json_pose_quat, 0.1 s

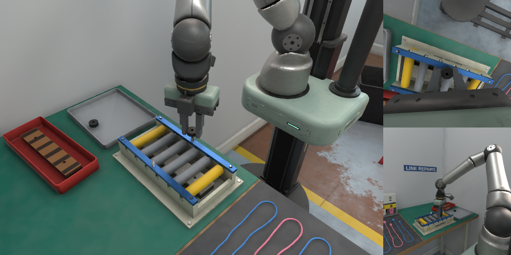R 431 4 91, 0 0 -100, -43 90 0, 24. Base. Camera 786 392 539, -52 -57 -64, -73 68 -1
{"arm": {"position": [0.431, 0.004, 0.091], "rotation": [0.000, -0.223, 0.975, -0.002], "gripper": 0.024}, "base": [0.000, 0.000, 0.000]}

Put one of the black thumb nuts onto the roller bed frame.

{"arm": {"position": [0.431, 0.004, 0.087], "rotation": [0.000, -0.222, 0.975, -0.002], "gripper": 0.000}}
